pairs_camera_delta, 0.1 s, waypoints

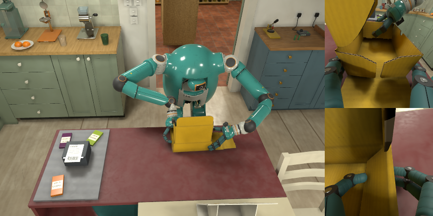R 78 195 1447, 14 98 -13, -99 13 -4, 44, tips 0 -31 130, 12 30 130, -12 31 131. L 263 170 1473, -93 29 23, -3 -66 75, 126, tips 0 78 145, 12 -78 145, -12 -80 144. Base. Camera 1113, 0 -76 -64

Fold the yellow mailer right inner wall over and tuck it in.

R: position x=-1 y=+4 z=+1 rotation rx=+0.2 ry=-0.1 rz=+0.1 grip=-15 thumb thumb_x=+0 thumb_y=+11 thumb_z=-3 index index_x=+0 index_y=-8 index_z=-2 middle middle_x=+0 middle_y=-9 middle_z=-3 | L: position x=-1 y=+0 z=+0 rotation rx=-0.5 ry=+0.9 rz=+0.9 grip=-1 thumb thumb_x=+0 thumb_y=-3 thumb_z=+2 index index_x=+0 index_y=+7 index_z=+3 middle middle_x=+0 middle_y=+1 middle_z=+1 | base forward=+0 left=+0 turn_left=+0.0
